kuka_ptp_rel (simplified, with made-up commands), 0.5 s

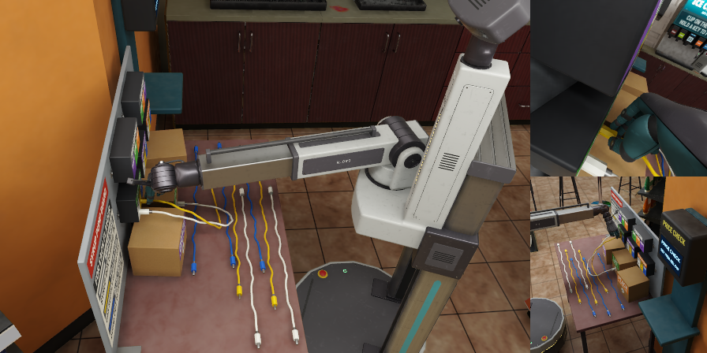R joints -31 87 246 -40 -81 109, 779 294 985, 26 10 -96, 36 -93 0, 8, tips 14 35 123, 24 59 122, 6 59 124, -8 30 73, -18 31 65. Torso joints 707. Base. Camera 164 1272 2095, 17 -73 -66, -96 -29 6

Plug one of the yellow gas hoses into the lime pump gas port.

GRIP(24.2)
SET_thumb({thumb_x -0.8, thumb_y -19.6, thumb_z 2.4})
SET_index({index_x 1.3, index_y 13.3, index_z 2.1})
SET_middle({middle_x 0.6, middle_y 17.0, middle_z 1.2})
SET_ring({ring_x -0.5, ring_y 1.4, ring_z 5.2})
SET_little({little_x -0.1, little_y 1.4, little_z 4.9})
